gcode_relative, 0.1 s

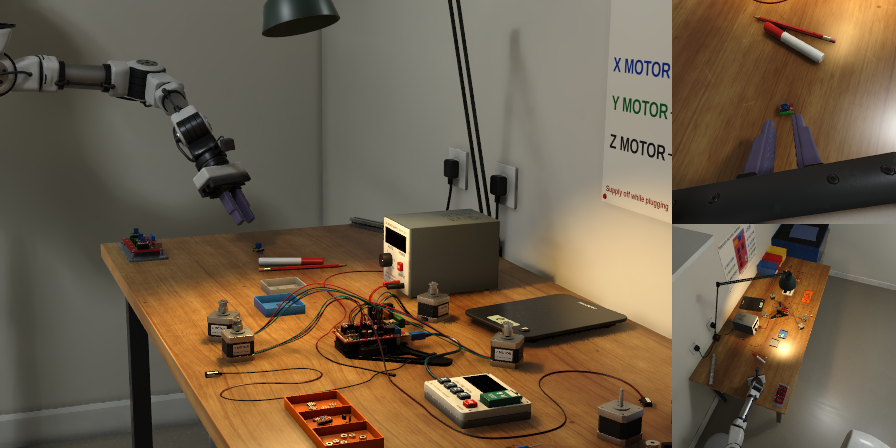R 818 -291 71, 47 -45 -76, -68 -73 0, 20. Base. Camera 896 -2551 548, 5 98 -21, 100 -5 0

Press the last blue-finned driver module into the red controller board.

G4 P0
